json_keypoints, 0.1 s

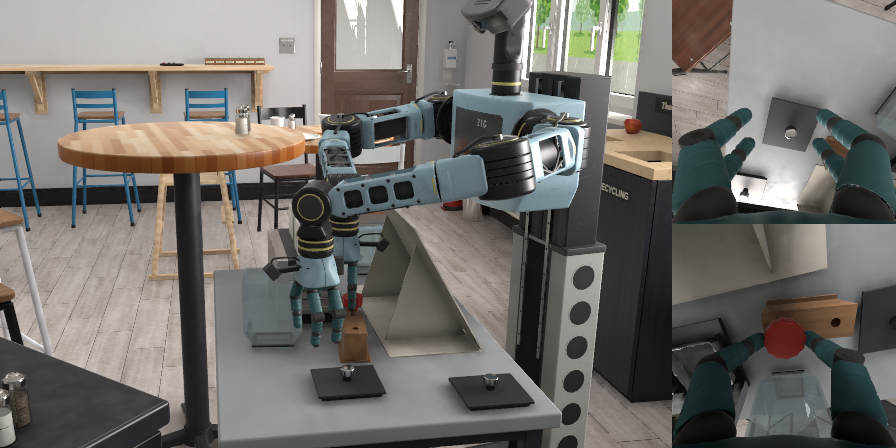R 442 65 102, 1 1 -100, 36 93 1, 35, tips 19 -25 130, 19 26 135, -19 72 127, -19 -74 127. L 563 268 131, 0 1 -100, 7 -100 -1, 66, tips 18 41 131, 19 -41 131, -19 -42 131, -19 41 131. Base. Camera 925 1404 633, -32 -91 -26, -94 33 1
{"right": {"points": [441.1, 64.4, 221.9, 432.0, 39.4, 101.7, 451.5, 90.7, 102.1], "thumb": [18.6, -24.9, 130.5], "index": [18.6, 26.3, 135.2], "middle": [-18.6, 72.2, 127.1], "ring": [-18.6, -73.7, 127.0]}, "left": {"points": [563.4, 267.3, 251.0, 566.1, 224.9, 130.8, 559.7, 311.0, 131.3], "thumb": [18.4, 41.3, 130.8], "index": [18.6, -41.3, 131.0], "middle": [-18.6, -41.5, 130.9], "ring": [-18.6, 41.3, 130.8]}, "base": [0.0, 0.0, 0.000]}

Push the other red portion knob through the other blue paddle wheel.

{"right": {"points": [440.9, 64.3, 228.5, 434.4, 46.0, 108.4, 448.7, 83.5, 108.6], "thumb": [18.6, -13.9, 127.7], "index": [18.6, 9.7, 131.5], "middle": [-18.6, 72.6, 127.0], "ring": [-18.6, -74.2, 126.8]}, "left": {"points": [563.5, 267.4, 250.9, 566.2, 225.0, 130.7, 559.8, 310.9, 131.2], "thumb": [18.4, 41.1, 130.8], "index": [18.6, -41.0, 131.0], "middle": [-18.6, -41.8, 131.0], "ring": [-18.6, 41.9, 130.9]}}
